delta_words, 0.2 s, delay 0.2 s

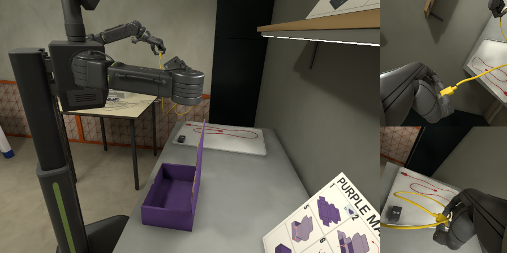R -4 312 988, 0 100 -1, 67 0 74, 6, tips 15 25 90, 15 50 92, 5 38 52, -9 35 47, -18 35 43. L -163 131 1325, 34 90 27, -92 26 29, 4, tips 15 -27 90, 16 -48 91, 5 -38 53, -8 -36 47, -19 -35 42. Base. Camera 1392, 1 40 92, 100 -3 0

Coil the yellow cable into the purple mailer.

R left 1 up 1 near 1 tipaway 0 close 6t500506498i501493497m500500500r500500500l500500500 L left 1 up 1 near 1 tipaway 0 close 3t500494497i501505497m500500500r500500500l500500500 B457460378
